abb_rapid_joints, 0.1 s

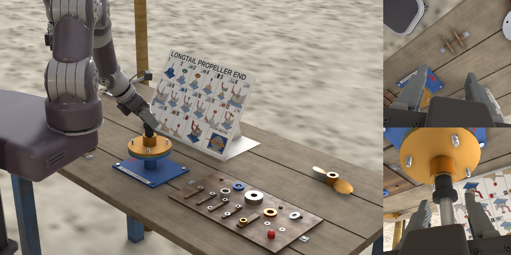R joints -26 26 67 60 -79 30 -52, 519 -82 166, 51 -29 -81, 49 87 0, 54. L joints 2 10 44 78 0 47 118, 463 203 306, 0 0 -100, 87 50 0, 60. Torso joints 853. Base. Camera -916 -1068 945, 78 46 -42, 50 -87 0
T_ROB_R: MoveAbsJ [-26.4,25.7,66.5,59.7,-79.4,29.6,-52.0], vmax, fine, tool0;
T_ROB_R: g_MoveTo 54.3;
T_ROB_L: MoveAbsJ [2.0,10.2,44.5,78.0,0.3,47.1,117.7], vmax, fine, tool0;
T_ROB_L: g_MoveTo 59.8;
Set_torso [853.5];
Set_base [0.0,0.0,0.0];

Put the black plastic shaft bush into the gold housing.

T_ROB_R: MoveAbsJ [-26.4,25.6,66.6,59.8,-79.4,29.6,-52.0], vmax, fine, tool0;
T_ROB_R: g_MoveTo 14.3;
Set_base [-0.1,-0.1,0.0];
